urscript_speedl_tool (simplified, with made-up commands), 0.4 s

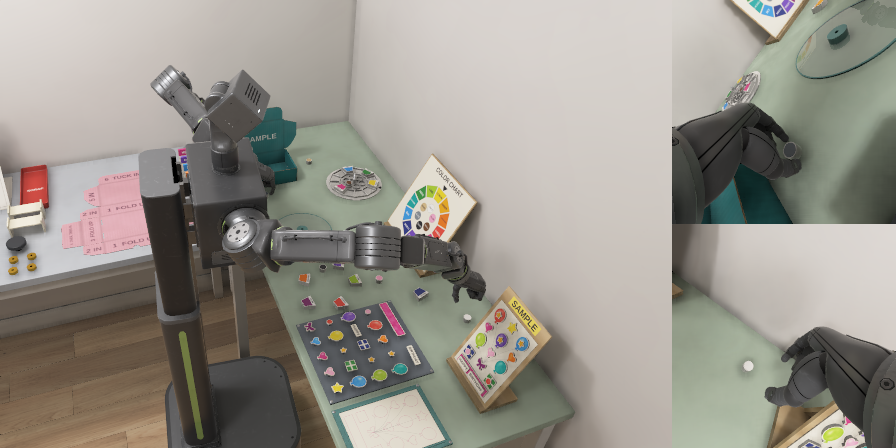R 402 1143 1100, 0 100 0, 97 0 26, 26, tips 13 12 104, 13 66 105, 5 36 63, -8 33 56, -18 33 50. L -189 1248 1677, 0 100 0, -100 0 -1, 17, tips 13 -18 104, 13 -59 106, 5 -36 62, -8 -34 55, -18 -33 50. Base. Camera 1265, 3 64 77, 100 -5 0

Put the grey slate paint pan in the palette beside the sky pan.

right: speedl(in_tool([0.000, 0.000, 0.000, 0.00, 0.00, 0.00]), a=5)
right: rq_move(170)
right: set_thumb([0.000, 0.000, 0.000])
right: set_index([0.000, 0.000, 0.000])
right: set_middle([0.000, 0.000, 0.000])
right: set_ring([0.000, 0.000, 0.000])
right: set_little([0.000, 0.000, 0.000])
left: speedl(in_tool([0.002, -0.001, 0.004, 0.00, 0.00, 0.00]), a=5)
left: rq_move(255)
left: set_thumb([-0.002, -0.011, 0.000])
left: set_index([0.000, 0.019, 0.000])
left: set_middle([0.000, 0.000, 0.000])
left: set_ring([0.000, 0.000, 0.000])
left: set_little([0.000, 0.000, 0.000])
set_base([0.000, 0.000, 0.000])
